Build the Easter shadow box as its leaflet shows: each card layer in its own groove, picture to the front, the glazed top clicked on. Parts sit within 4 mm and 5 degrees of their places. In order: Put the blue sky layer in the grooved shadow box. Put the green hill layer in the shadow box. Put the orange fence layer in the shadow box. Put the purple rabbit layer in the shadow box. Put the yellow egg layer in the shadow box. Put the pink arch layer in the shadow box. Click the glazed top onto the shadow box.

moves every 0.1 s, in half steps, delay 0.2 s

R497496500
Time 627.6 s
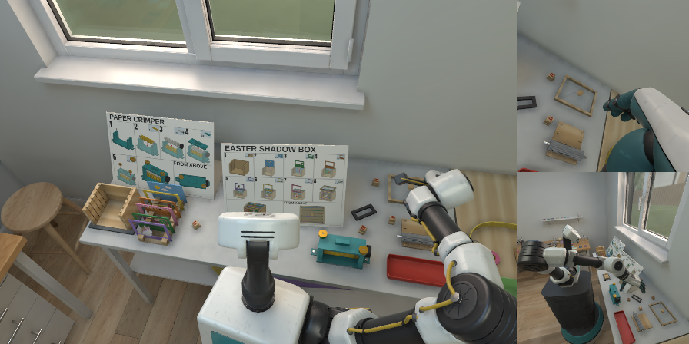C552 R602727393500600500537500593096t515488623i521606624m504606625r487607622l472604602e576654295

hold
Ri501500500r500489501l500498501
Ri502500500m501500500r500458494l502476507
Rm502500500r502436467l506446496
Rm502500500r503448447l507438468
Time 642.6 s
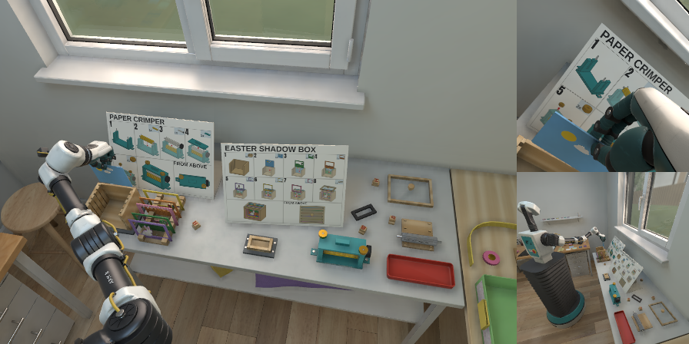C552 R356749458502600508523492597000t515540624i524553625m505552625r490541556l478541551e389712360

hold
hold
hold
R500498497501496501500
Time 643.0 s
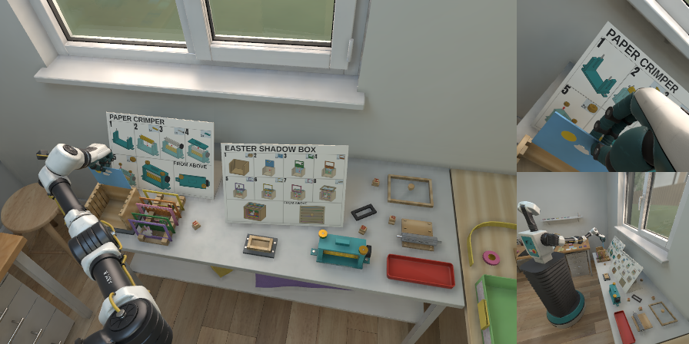C552 R355750458502600508523491597000t515540624i524553625m505552625r490543556l478542551e389712360

R500500497502492504500
R501502496502492504500
R501502496500494503500
R501504496
R500502497
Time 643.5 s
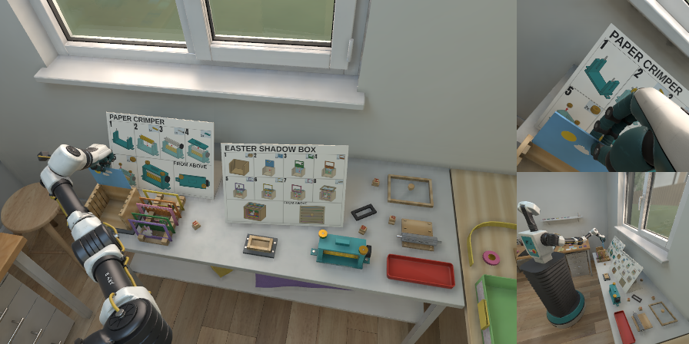C552 R355751458499600509519491598000t515540624i524553625m505552625r490543556l478542551e391716360

R500504497
R500504497
R501506496
R501506496
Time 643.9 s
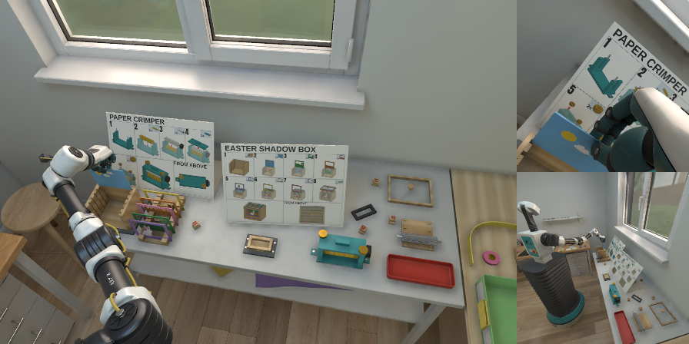C552 R355753458499600509518492598000t515540624i524553625m505552625r490543556l478542551e391716360

R501504496
hold
hold
hold
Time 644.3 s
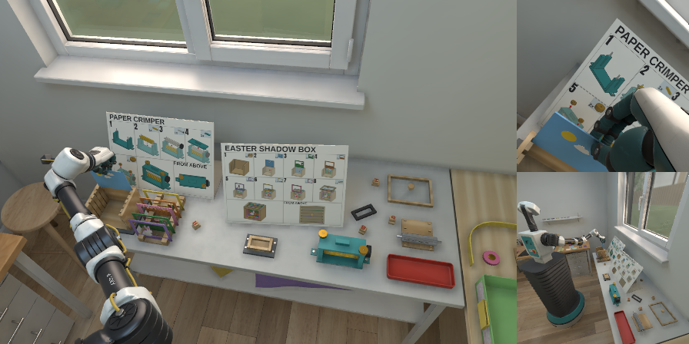C552 R355755458499600509518492598000t515540624i524553625m505552625r490543556l478542551e391716359

R500508494
R498524493504500498500
R498540493510500498500
R498548493515500498500
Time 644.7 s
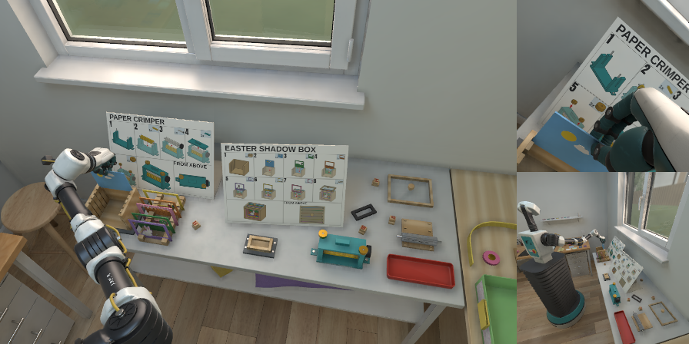C552 R355758458500600510518491598000t515540624i524553625m505552625r490543556l478542551e391718359

R500554492520500496500
R500556492520500496500
R500548494517500497500
R500536494514500497500
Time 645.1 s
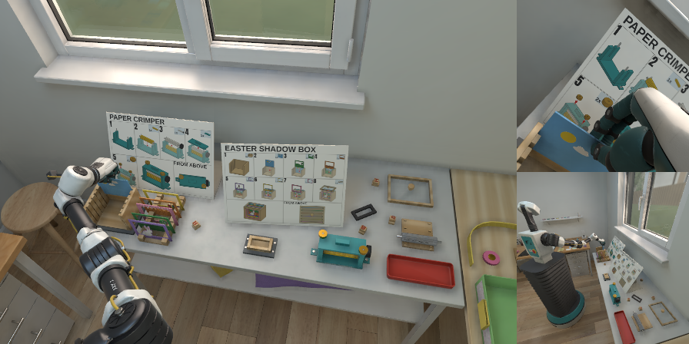C552 R355769457502598521517479596000t515540624i524553625m505552625r490543556l478542551e393726355

R500526494
R500520494
R500508497t500512496i498493497m500494498
hold
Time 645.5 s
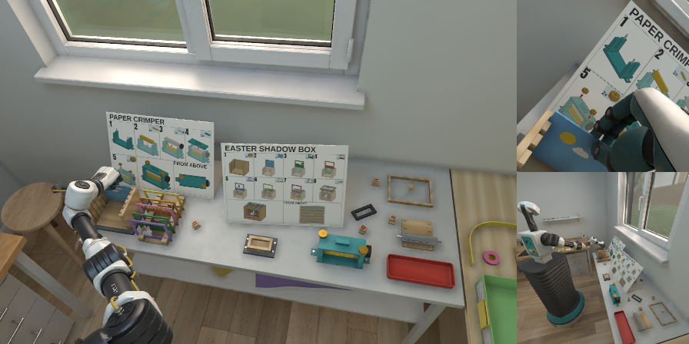C552 R355776457503596527517473595000t515541624i524553625m505553625r490543556l478542551e393728354

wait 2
Rt500506498i499496499m500497499
R500496494t500500499i501500500m499500500
R500492492t500498500i500502500m500502500
R500484489t500496500i500504500m500504500
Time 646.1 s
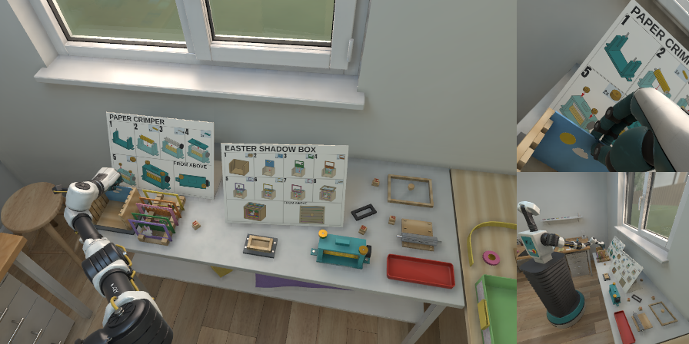C552 R355776457503596527517472595000t515540624i523553625m506552625r490543556l478542551e393727354

R500468492t500494501i500506500m501508500r500499502l500499501
R503454491i500506499m501507499r500497503l500500503
R521450481r500498506l500499503
R538452468496502502500i500501500m500501500r500499504l501498506
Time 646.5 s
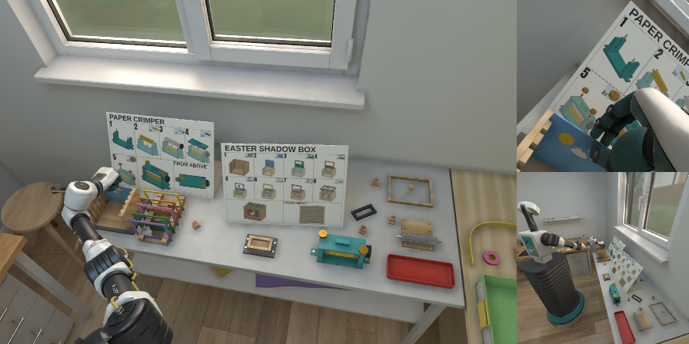C552 R355773456503596527517473595008t515535624i524559625m506559625r490542557l478541552e394730352

R558466453492502500500
R572480441489502500500r500500502l500500503
R583494432487504499500r500500502l500500502
R587496430487504502500r500500502
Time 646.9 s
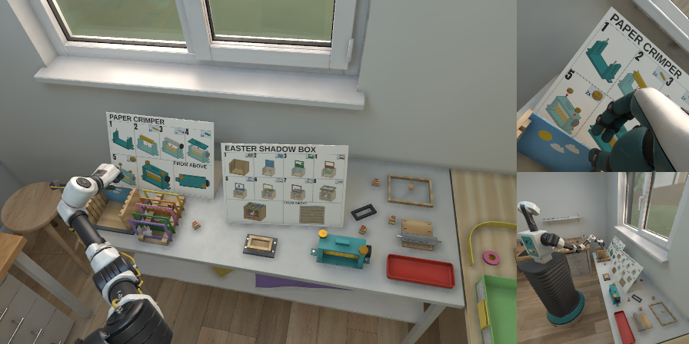C552 R363765449503597524518476595013t515533625i524561625m506561625r490541562l479539558e402742346

R589496428486504500500r500500502
R591496426486504500500r500500502l501500501
R581504431486504500500r500500502
R566526444489504500500
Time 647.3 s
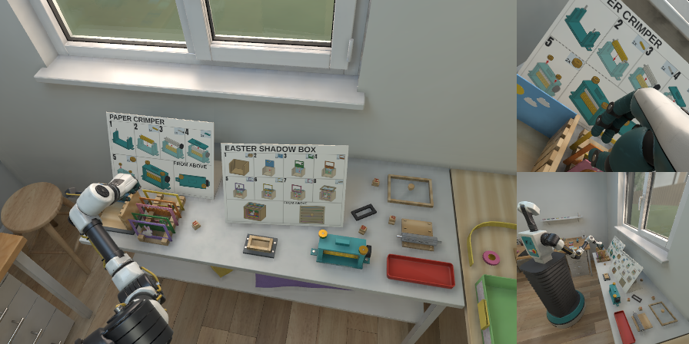C552 R381765435502599515521485597013t515533625i524561625m506561625r490540564l478539559e416753340

R544540465
R522546482496502499500
R505538494
R499532499
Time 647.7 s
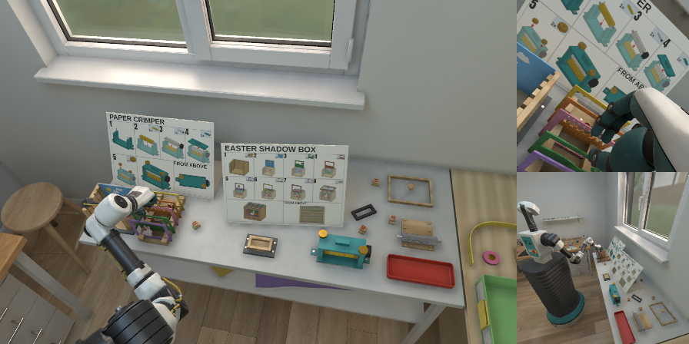C552 R393771425502600509523491597012t515533625i524561625m506561625r490540566l479539560e427758335

R500522497
hold
hold
hold
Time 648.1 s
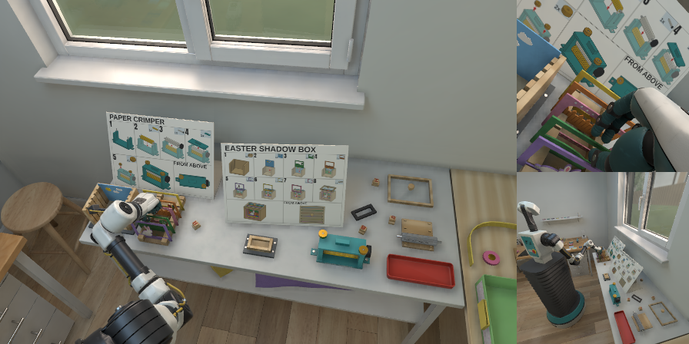C552 R393778425502600508523491597012t515533625i524561625m506561625r490540566l479539560e428759333

hold
hold
Rt500506500i500495500m500495500
hold
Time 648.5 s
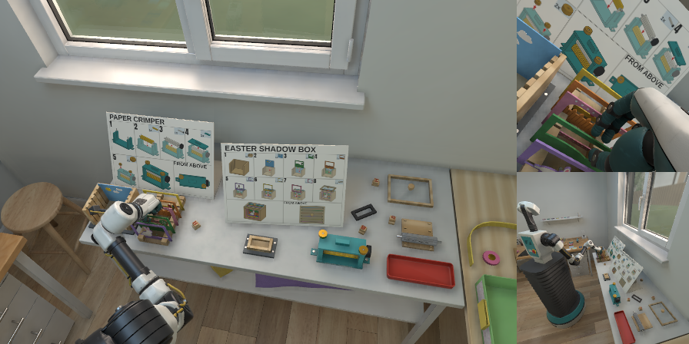C552 R393778425502600508523491597012t515533625i524561625m506561625r490540566l479539560e428759333

Rt500506500i500495500m500495500
Rt500506500i500495500m500495500
R499488499i500495500m500495500
R499472499t500503499i500497500m500499500
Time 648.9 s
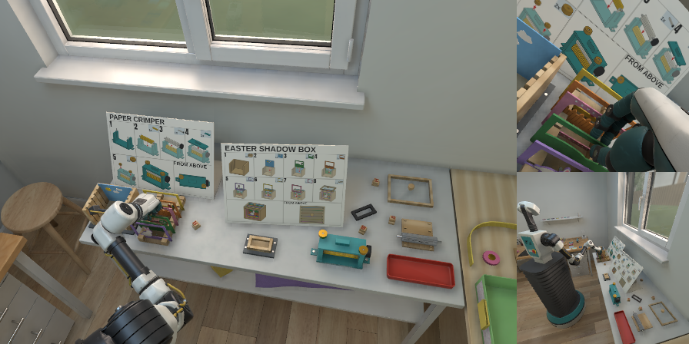C552 R393777425502600508523491597002t515539625i524556625m506556625r490540566l479539560e428759333

R500454497t501508497i499498499m500498498r500500499l500500499
R500436497t502514495i498496498m500496497r500500497l500500497
R500418497t502516494i498494497m500494496
R500402497r500500497
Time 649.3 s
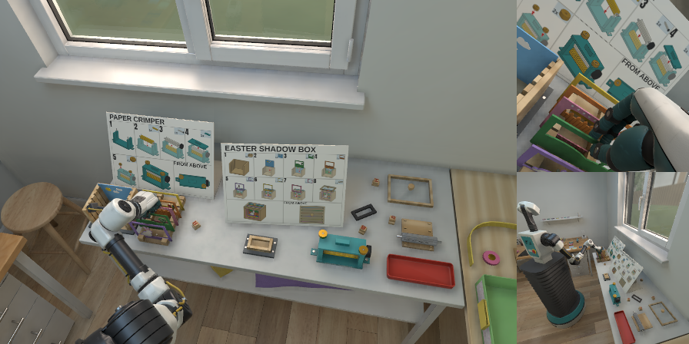C552 R393772425502600508523491597000t515541625i524554626m506555625r490540565l479539559e427758336

R493400502i498492497m499493497r500500497l501501498
R478406512l501501498
R457430528r500500497l501501498
R434462545r500500497l500500498
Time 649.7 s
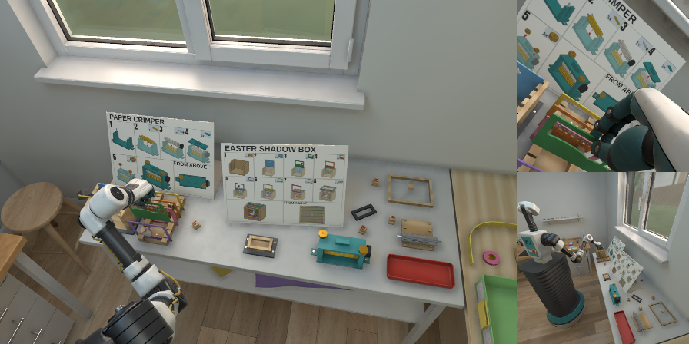C552 R393753425502600509523491597000t515542624i523554626m506555625r490540561l479540556e420752343

R420488557
R414498560r500501497l500500498
R416498558
R416498558
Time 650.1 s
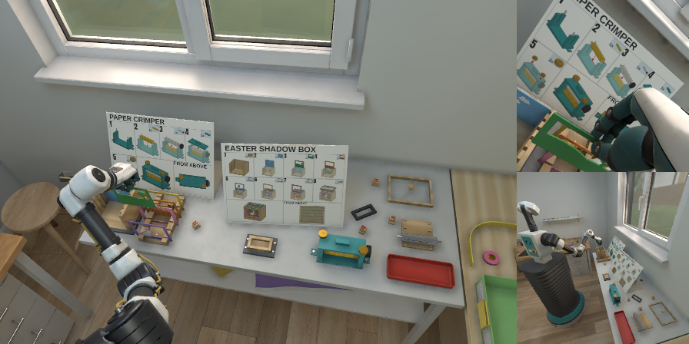C552 R379747435502600508523492597000t515542624i523554626m506554625r490540558l479540554e405741350

R417500557r499501499l500501499
R424500552
R438504543
R460514525t501514495r500502499l500501499
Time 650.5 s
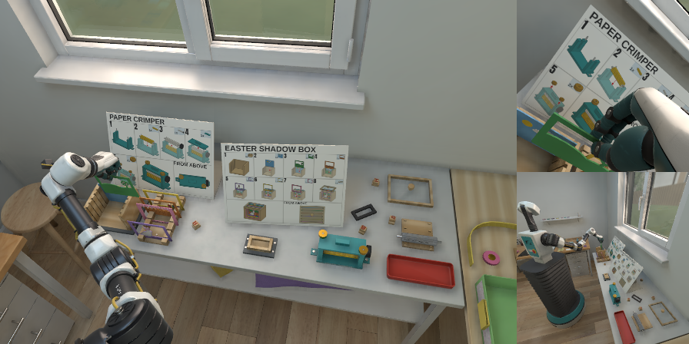C552 R362747448503600507523492597000t515542624i523554626m506554625r490542557l478541552e392725355

R482520511
R494514500
hold
R500498497501500501500
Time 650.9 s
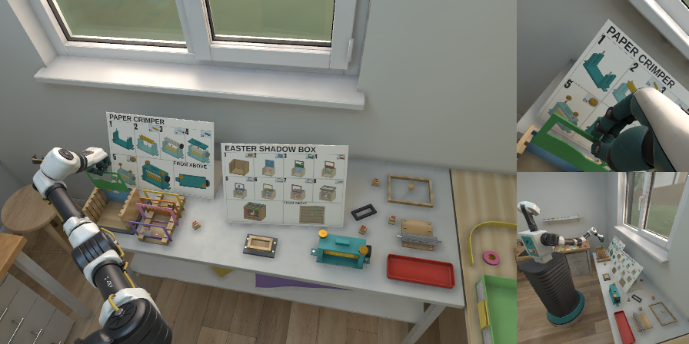C552 R354750453503600508523492597000t514542624i523554626m506554625r490543556l478542551e389718357

hold
hold
R501498496501500501500
R501500493502498504500
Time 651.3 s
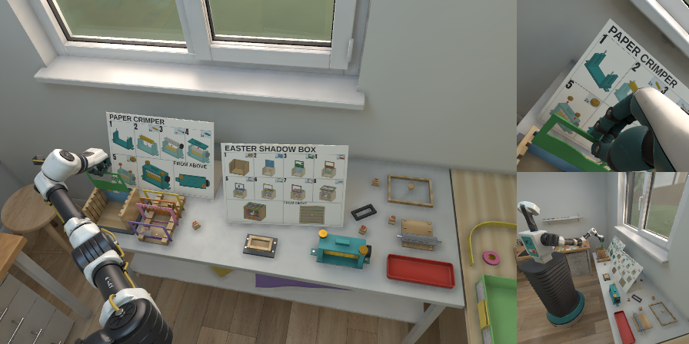C552 R354751453502600509523491597000t514542624i523554626m506554625r490544556l478542551e389718357

R501502493
R500502494500500503500
R500502494
R501502496
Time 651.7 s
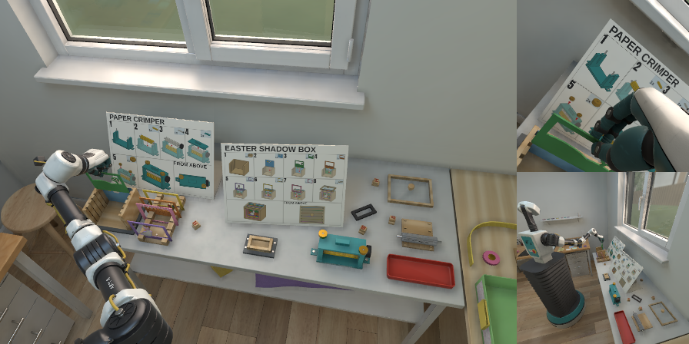C552 R354751453500600509522491597000t514542624i523554626m506554625r490544556l478542551e390721356

R500504497
R500504497
R500506497
R500508497
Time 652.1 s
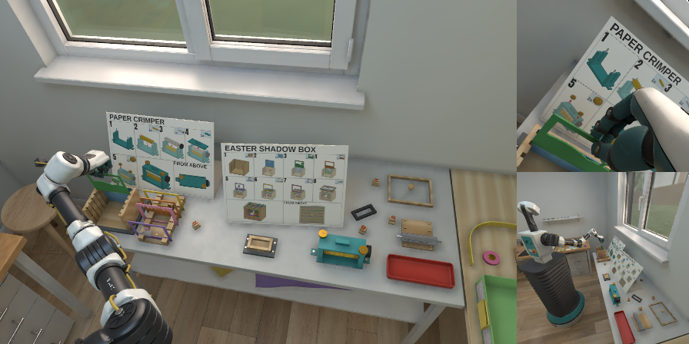C552 R354753453499600509523491597000t514542624i523554626m506554625r490544556l478542551e390721356

R500506497
hold
hold
R501510493
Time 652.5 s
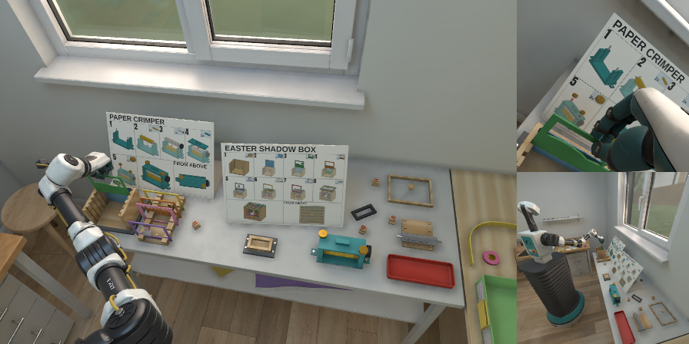C552 R354755453499600509523491597000t514542624i523554626m506554625r490544556l478542551e390721356

R501524493504500498500
R500540492508500497500
R498548493514500497500
R500556492520500496500
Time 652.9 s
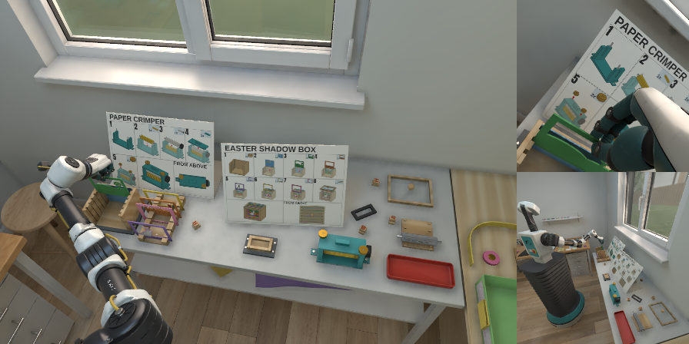C552 R354759452500599511523490597000t514542624i523554626m506554625r490544556l478542551e391724354

R500556494521500495500
R500548494518500498500
R498536496514500500500
R500528494508500500500
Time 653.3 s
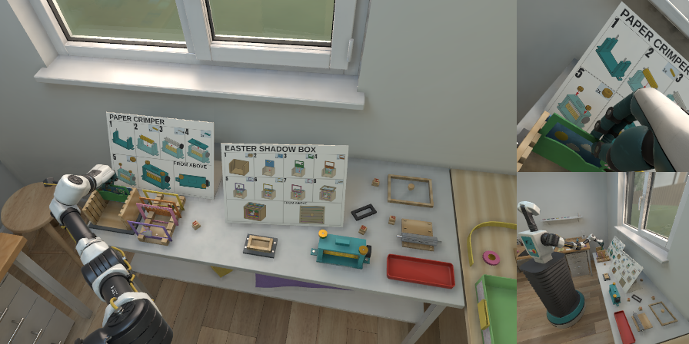C552 R354771452503597523522477595000t514542624i523554626m506554625r490544556l478542551e393731350

R500520497504500498500
hold
hold
R501496496
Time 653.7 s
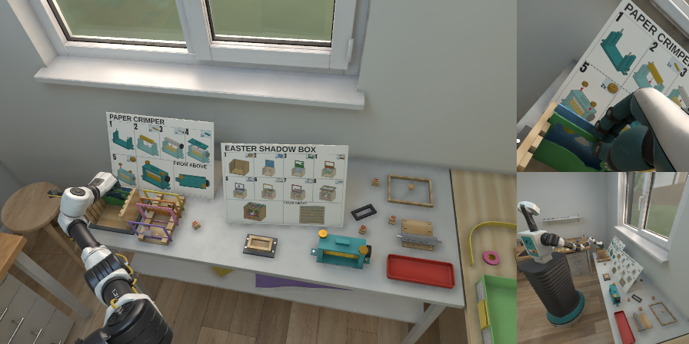C552 R354777452504596528522472593000t514542624i523554626m506554625r490544556l478542551e393733349

hold
hold
Rt501507498i500496499m500496498
R500496494t500499500i500499500m500499500
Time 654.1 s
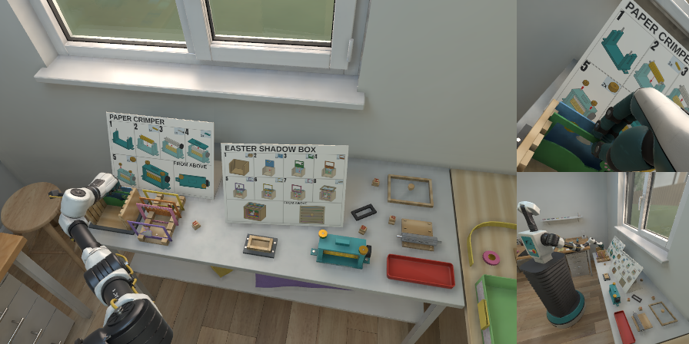C552 R354777452504596528522472593000t514542624i523554626m506554625r490544556l478542551e393733349

R500490492t500498500i500502500m500502500
R498484490t500496500i500504500m500504500
R498470490t500492500i500507499m500507499r500499502l500499501
R504456493i500506499m500506499r500496504l501498505
R524446492497500500500m500505499r500499505l500499503
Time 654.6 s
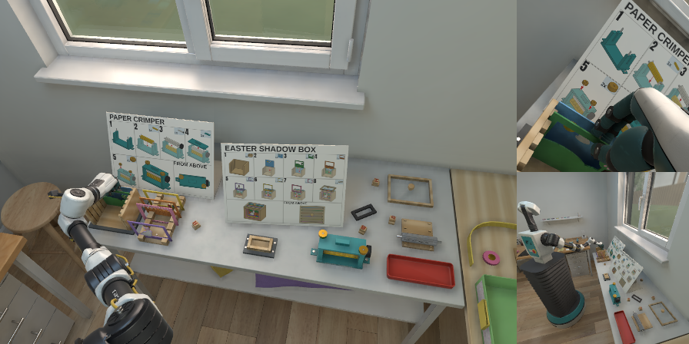C552 R354775451504596528522472593004t514539625i524558626m506559626r490543556l478542551e393734348

R552446488494500500500i500501500m501500500r500497505l501498505
R580464482489500500500i500498500m501498500r500500506l501499504
R598484477486500500500t501500500
R605494475486500500500l500500502
